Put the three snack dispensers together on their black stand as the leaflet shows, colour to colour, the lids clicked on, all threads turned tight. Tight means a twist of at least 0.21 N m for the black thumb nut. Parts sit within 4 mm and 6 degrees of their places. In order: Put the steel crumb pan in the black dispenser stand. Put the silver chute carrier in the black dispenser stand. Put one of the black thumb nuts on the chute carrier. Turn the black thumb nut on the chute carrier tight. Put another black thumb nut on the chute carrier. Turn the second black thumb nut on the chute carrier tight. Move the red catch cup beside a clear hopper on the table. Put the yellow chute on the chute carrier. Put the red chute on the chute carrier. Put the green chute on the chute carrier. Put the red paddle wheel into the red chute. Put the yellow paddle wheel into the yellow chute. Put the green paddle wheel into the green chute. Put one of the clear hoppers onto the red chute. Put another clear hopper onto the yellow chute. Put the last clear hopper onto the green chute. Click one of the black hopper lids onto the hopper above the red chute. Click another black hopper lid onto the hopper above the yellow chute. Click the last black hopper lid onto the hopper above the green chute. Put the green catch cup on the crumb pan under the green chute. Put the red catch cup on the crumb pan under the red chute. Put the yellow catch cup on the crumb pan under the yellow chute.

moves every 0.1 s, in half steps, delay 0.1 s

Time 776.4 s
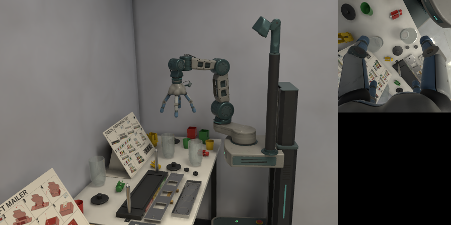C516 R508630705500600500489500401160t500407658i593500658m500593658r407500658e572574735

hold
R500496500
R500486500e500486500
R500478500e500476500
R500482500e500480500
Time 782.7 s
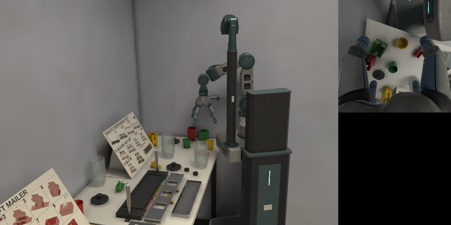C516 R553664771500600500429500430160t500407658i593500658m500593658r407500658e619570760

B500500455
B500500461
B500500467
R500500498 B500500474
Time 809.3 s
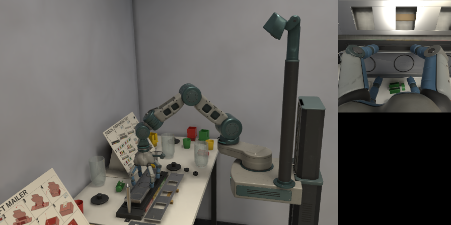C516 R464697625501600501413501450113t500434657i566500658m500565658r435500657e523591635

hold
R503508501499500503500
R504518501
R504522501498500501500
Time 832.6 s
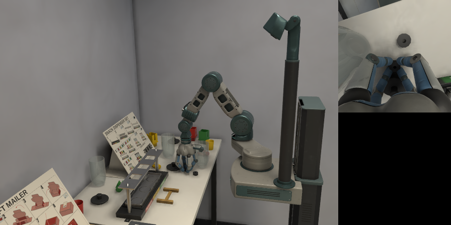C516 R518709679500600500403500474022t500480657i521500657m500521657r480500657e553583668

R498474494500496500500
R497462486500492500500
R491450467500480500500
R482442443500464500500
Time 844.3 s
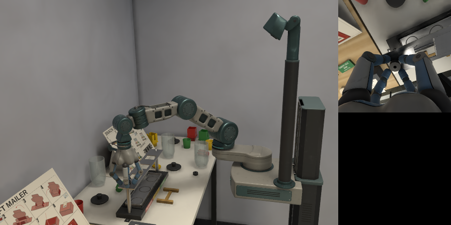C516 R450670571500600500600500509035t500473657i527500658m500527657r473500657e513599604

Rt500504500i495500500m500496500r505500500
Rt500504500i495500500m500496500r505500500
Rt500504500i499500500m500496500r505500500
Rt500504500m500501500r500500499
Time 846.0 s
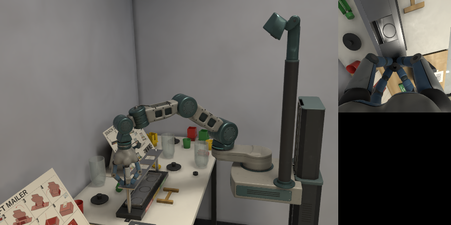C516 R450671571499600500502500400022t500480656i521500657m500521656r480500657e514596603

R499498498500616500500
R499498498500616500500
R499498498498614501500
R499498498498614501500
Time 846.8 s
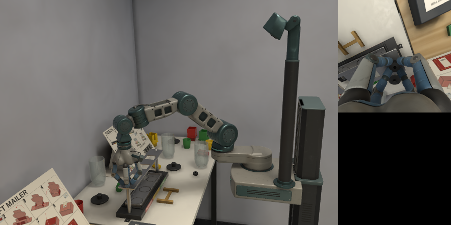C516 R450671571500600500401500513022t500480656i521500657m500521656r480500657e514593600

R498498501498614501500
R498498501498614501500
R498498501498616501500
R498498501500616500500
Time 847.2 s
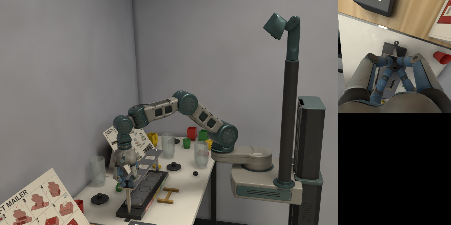C516 R450671571500600500436500577022t500480656i521500657m500521656r480500657e515592600

R500498500500616500500
R500498500500616500500
R500498500500616500500
R500498500501616502500
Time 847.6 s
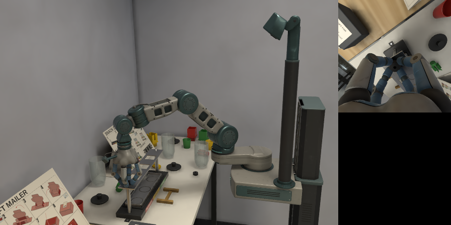C516 R450671571500600500517500599022t500480656i521500657m500521656r480500657e515590597

R500498500501590502500
R500498500500544500500
hold
hold
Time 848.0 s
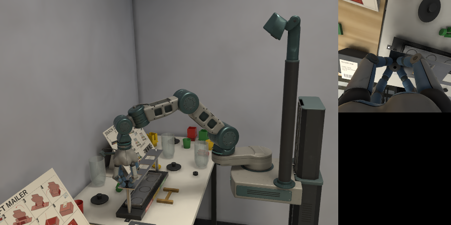C516 R450671571500600500572500570022t500480656i521500657m500521656r480500657e515590596

hold
hold
R501496502
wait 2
Rt500508496i484500493m500486493r515500493
Rt500501500i501500500m500501500r501500500
Rt500498500i502500500m500502500r498500500
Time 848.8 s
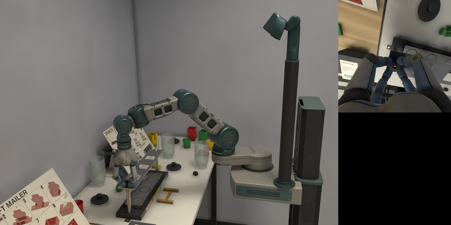C516 R450671571500600500572500570023t500480656i521500657m500521657r480500657e515590596

Rt500496500i504500500m500504500r496500500
Rt500496499i504500499m500504499r496500499
Rm500503500
Rt500498500i503500500r497500500
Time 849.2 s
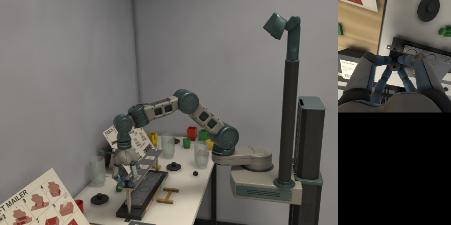C516 R450670571500600500572500570031t500475656i526500657m500526656r476500657e516589596

Rt500498501m500501500r497500500
R500500500500474500500t500498502m500502501r497500501
R500500500500428500500t500498501i501500500
R500500500500396500500
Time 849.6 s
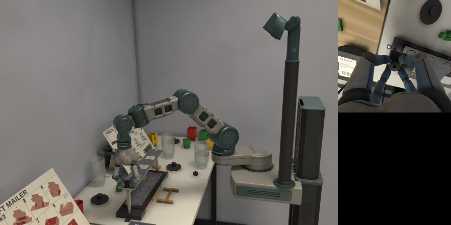C516 R450670571500600500553500585036t500473657i528500657m500528657r472500657e515590596

R500500500500386500500t500499500
R500498500500386500500e496508514
R500498500500386500500
R500500500500384500500
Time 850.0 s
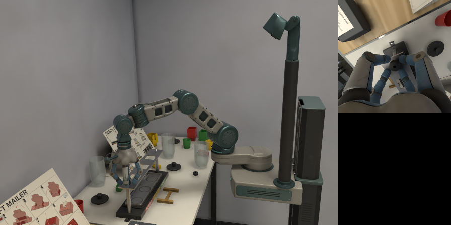C516 R450670571500600500471500596037t500472657i528500657m500528657r472500658e515591599

R500500500500384500500
R502500499500386500500
R501500502500386500500
R500500500502384499500
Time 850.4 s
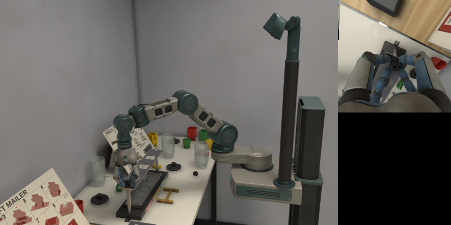C516 R450670571499600500408499540037t500472657i528500657m500528657r472500658e515592600

R500500500502384499500
R500500500500386500500
R499498503500386500500
R500500500500386500500e495514510
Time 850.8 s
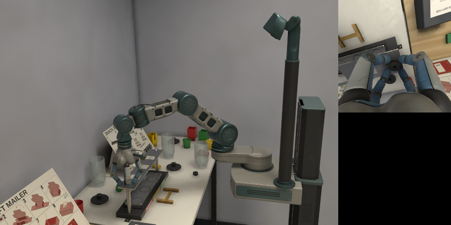C516 R450670571499600500410499456037t500472657i528500657m500528657r472500658e514593601

R499500498502386499500
R500500500502386499500
R502500499500384500500
R502500499500384500500
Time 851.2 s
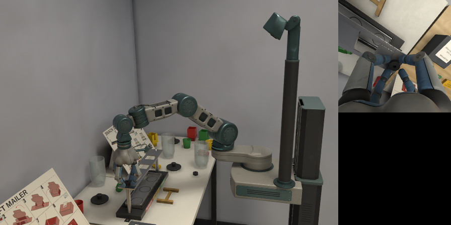C516 R450670571500600500474500403037t500472657i528500657m500528657r472500658e514595603

R501498502500386500500
R500500500502386499500
R500500500500386500500
R500500500500386500500
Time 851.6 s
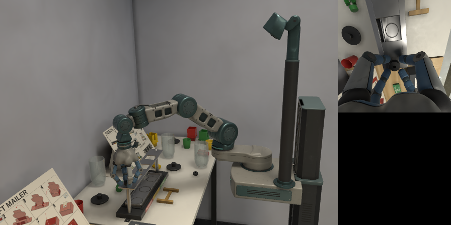C516 R450670571500600500547500412037t500472657i528500657m500528657r472500658e514596603

R500500500501384502500
R500500500501384502500e499512504
R500498500500386500500
R501498502500412500500
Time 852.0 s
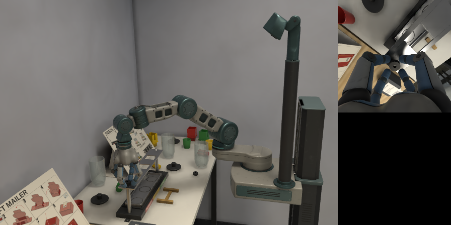C516 R450670571500600500598500479037t500472657i528500657m500528657r472500658e514598604

R500500500500456500500
hold
hold
hold
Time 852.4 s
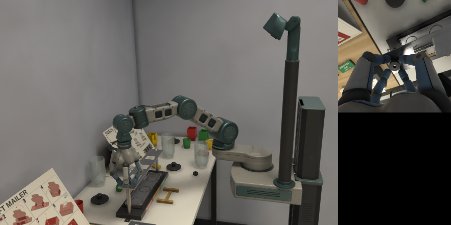C516 R450670571500600500600500508037t500472657i528500657m500528657r472500658e513599604

hold
hold
R500502500
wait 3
Rt500505500i496500500m500495500r505500500
hold
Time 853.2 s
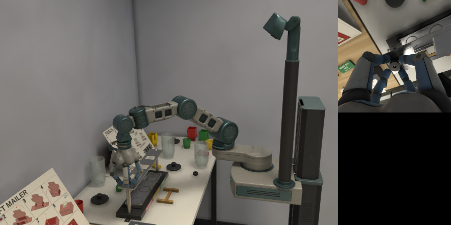C516 R450670571500600500600500508037t500472657i528500657m500528657r472500658e513599604

Rt500505500i496500500m500495500r505500500
Rt500505500i496500500m500495500r505500500
Rt500505500i496500500m500495500r505500500
Rt500500499i496500500m500499500r503500500
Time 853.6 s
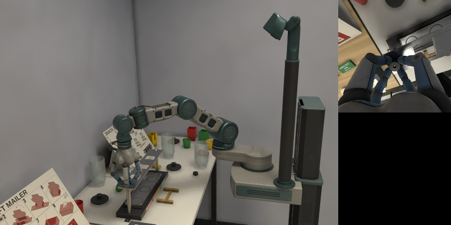C516 R450670571500600500600500508027t500477658i524500657m500523658r477500658e513599604

Rt500504498i494500498m500493497r507500497
Rt500512494i484500492m500482491r518500491
Rt500519491i474500485m500472484r528500484
Rt500520489i472500483m500470482r529500482
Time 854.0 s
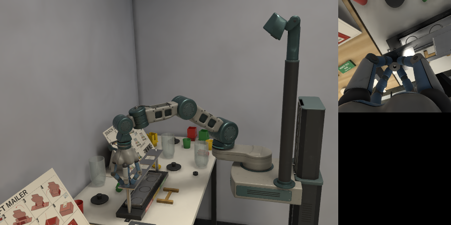C516 R450670571500600500600500508023t500479657i521500657m500521657r479500657e513599604

R500498500500524500500t500519490
R500498500500570500500
R500498500500604500500
R500498500500614500500
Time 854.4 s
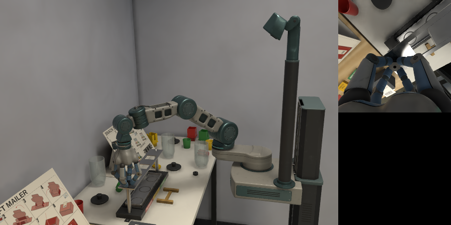C516 R450670571500600500593500464022t500480657i521500657m500521657r480500657e513598604

R500498500500616500500
R500498500500616500500
R502498499500614500500e502498499
R500498500500614500500
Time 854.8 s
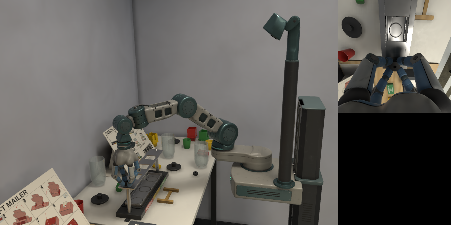C516 R450670571500600500543500410022t500480657i521500657m500521657r480500657e514596603

R500498500500614500500
R500498500500616500500
R500498500500616500500
R500498500500614500500
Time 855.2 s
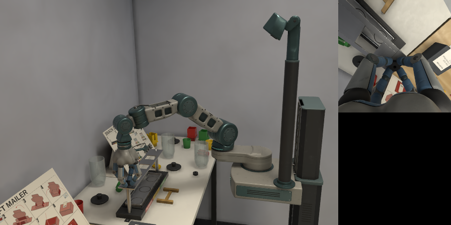C516 R450671571500600500460500408022t500480657i521500657m500521657r480500657e514595602

R500498500500614500500
R500498500498614501500
R499498498498614501500e500496500
R499498498500616500500
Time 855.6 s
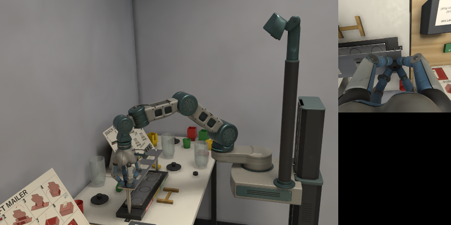C516 R450671571500600500405500470022t500480657i521500657m500521657r480500657e514593601

R500498500500616500500
R500498500500614500500
R500498500498614501500
R500498500500616500500
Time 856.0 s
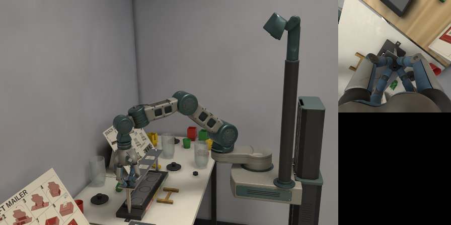C516 R450671571500600500421500561022t500480657i521500657m500521657r480500657e515592600

R500498500500616500500
R500498500500614500500e501496497
R500498500501614502500
R500498500501616502500
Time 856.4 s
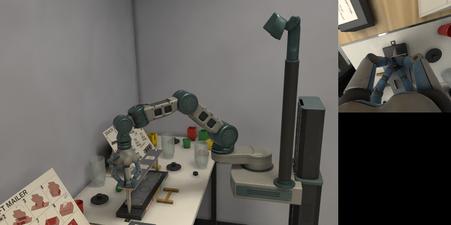C516 R450671571500600500484500599022t500480657i521500657m500521657r480500657e515591599

R500498500498616501500
R500498500498614501500
R500498500500588500500
R500498500500544500500
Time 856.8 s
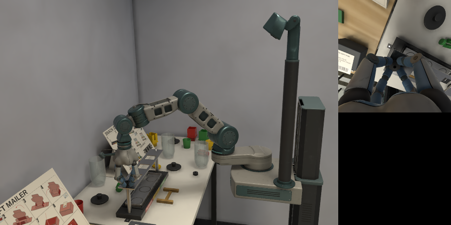C516 R450671571500600500563500578022t500480657i521500657m500521657r480500657e515590597

hold
hold
hold
hold
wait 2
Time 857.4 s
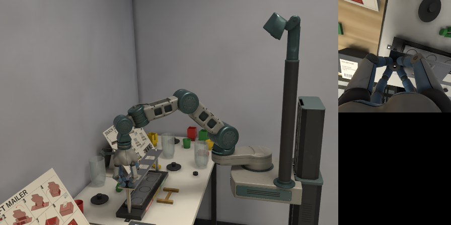C516 R450671571500600500571500571022t500480657i521500657m500521657r480500657e515589596

R500496500
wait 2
Rt500509496i486500493m500485492r515500492
Rt500499500i501500500m500499500r501500500
Rt500498500i502500500m500502500r498500500
Rt500496500i504500500m500504500r496500500
Rt500494500i505500500m500506500r493500500
Ri506500500m500506499r494500499
Ri503500501m500504500r496500500
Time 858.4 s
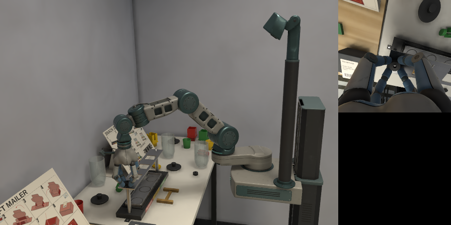C516 R450670571500600500571500571031t500475657i525500657m500525658r475500658e515589596

Ri501500500m500501500
R501500502500474500500
R501500502502430499500
R500500500502398499500
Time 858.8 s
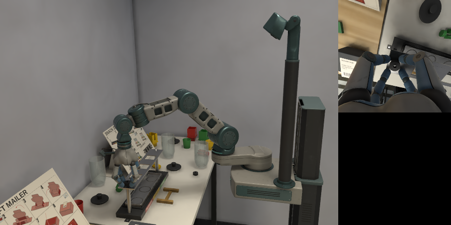C516 R450670571500600500560500580038t500472657i528500657m500529658r471500657e515590597

R500500500500386500500
R500500500500384500500
R501500502500384500500e496510514
R500500500500386500500
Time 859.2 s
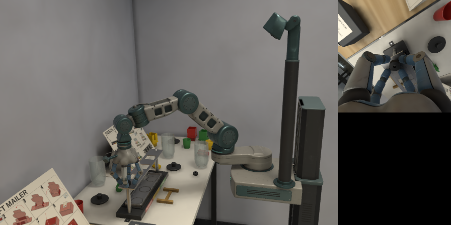C516 R450670571500600500491500600038t500472657i528500657m500528658r471500658e515590598

R500500500500386500500
R500500500500384500500
R500500500500384500500
R501500502500386500500
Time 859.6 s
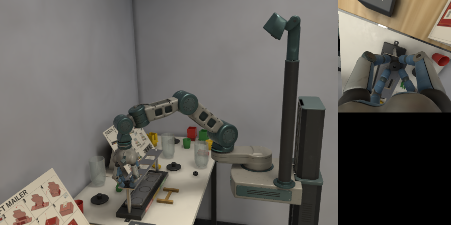C516 R450670571499600500418499557038t500472657i528500657m500528658r471500658e515592600

R500498500502386499500
R500498500502386499500
R499500498500384500500
R500500500500384500500
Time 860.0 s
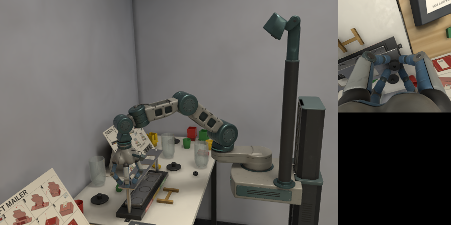C516 R450670571499600500406500465038t500472657i528500657m500528658r471500658e514593601

R500500500502386499500e498514507
R500500500502386499500
R501500502500386500500
R500500500500386500500
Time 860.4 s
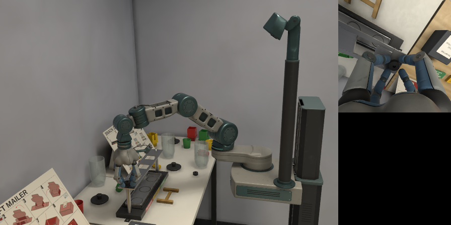C516 R450670571500600500465500406038t500472657i528500657m500528658r471500658e514595603

R499498498500384500500
R500500500502386499500
R501500502500386500500
R500500500500384500500
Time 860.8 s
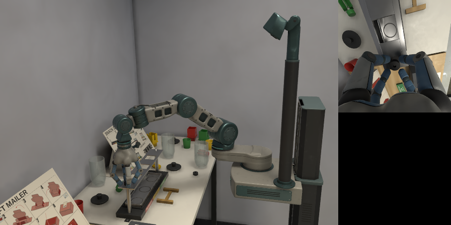C516 R450670571500600500538500408038t500472657i528500657m500528658r471500658e514596603

R500500500500384500500
R500500500501386502500
R501498502501386502500
R500498500500412500500e499510504
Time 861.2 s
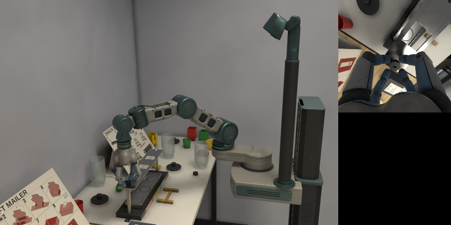C516 R450670571500600500595500469038t500472657i528500657m500528658r471500658e513597604

R500500500500456500500
hold
hold
hold
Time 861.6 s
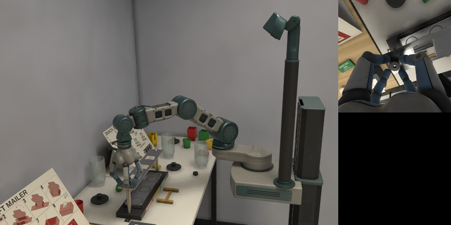C516 R450670571500600500600500510038t500472657i528500657m500528658r471500658e514599604

hold
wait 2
R500502500
hold
hold
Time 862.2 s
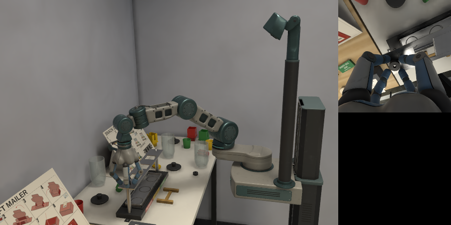C516 R450670571500600500600500509038t500472657i528500657m500528658r471500658e514599604

hold
Rt500504500i496500500m500495500r505500500
hold
Rt500504500i496500500m500495500r505500500
Rt500504500i496500500m500495500r505500500
Rt500504500i496500500m500495500r505500500
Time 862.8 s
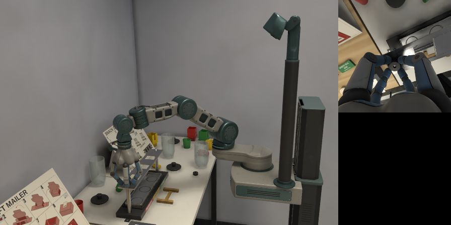C516 R450670571500600500600500509030t500476657i525500657m500524658r476500658e514599604

Rt500504500i496500500m500499500r502500500
Rt500503498i494500497m500493496r507500496
Rt500510494i483500491m500481490r518500490
Rt500516491i475500486m500473485r526500485
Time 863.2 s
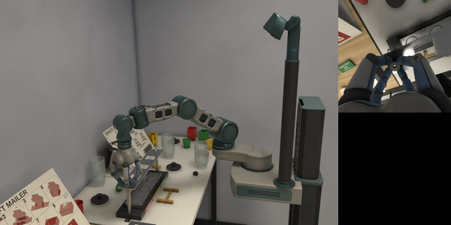C516 R450670571500600500600500509025t500478657i522500657m500522658r478500658e514599604

hold
R500498500500526500500t500514493i477500487m500475486r524500487
R500498500500572500500
R500498500500604500500t500515493i476500487m500474486r525500486
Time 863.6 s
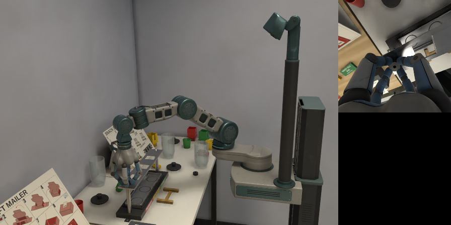C516 R450671571500600500599500485023t500479656i521500656m500521657r479500657e513598604

R500498500500614500500t500517491i473500484m500472483r528500483
R500498500500614500500r528500484
R500498500500614500500
R500498500500616500500e502498499
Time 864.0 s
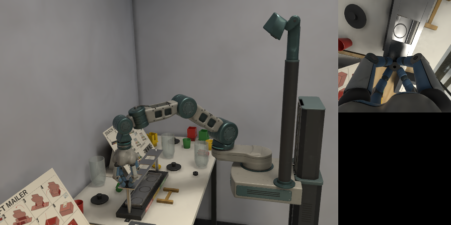C516 R450671571500600500563500422022t500479656i521500656m500521657r480500657e514597603

R500498500500616500500
R500498500500616500500
R500498500500616500500
R500498500500614500500
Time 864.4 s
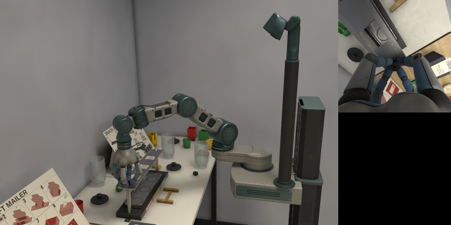C516 R450671571500600500481500402022t500479656i521500656m500521657r480500657e514596603

R500498500500614500500
R500498500500616500500
R500498500500616500500e502496499
R500498500500614500500
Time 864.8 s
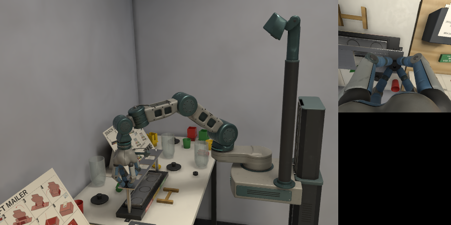C516 R450671571500600500408500460022t500479656i521500656m500521657r480500657e514594601

R500498500500614500500
R500498500500616500500
R500498500499616503500
R500498500499614503500
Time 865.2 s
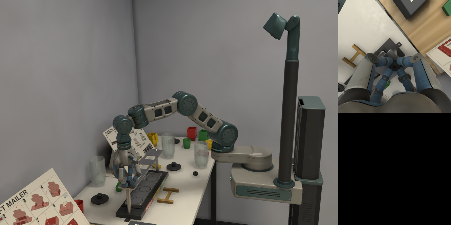C516 R450671571500600500406500533022t500479656i521500656m500521657r479500657e514593600

R500498500500614500500
R500498500499616498500
R500498500500616500500e501498497
R500498500501616502500
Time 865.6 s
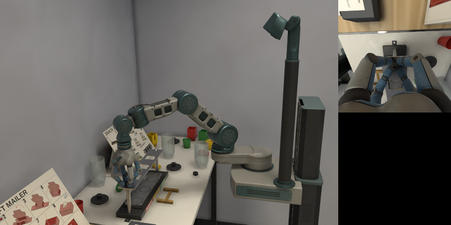C516 R450671571500600500464500593022t500479656i521500656m500521657r479500657e515591599

R500498500498616501500
R500498500498614501500
R500498500500614500500
R500498500500590500500
